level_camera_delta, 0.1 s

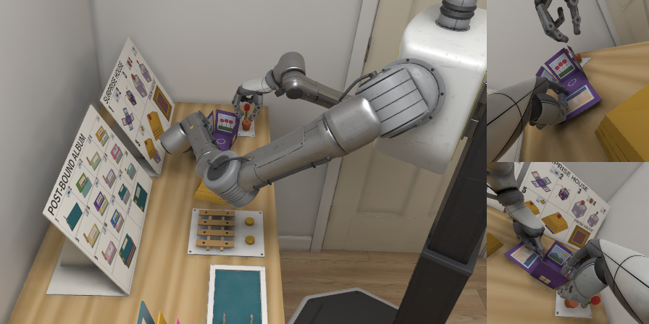R 60 863 1370, -10 99 3, -94 -10 33, 19, tips 15 32 135, 26 68 135, 7 67 135, -11 44 71. L -84 982 1280, 6 97 23, -26 24 -93, 0, tips 27 -85 102, 31 -119 131, 5 -43 70, -11 -41 64. Base. Camera 975, 4 61 79, 100 -6 0

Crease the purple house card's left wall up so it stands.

R490503506500500500496t500503499i500498500m500499500r500500500 L500503498498500501500t500500500i500506502m501501499r500500500 B500500500
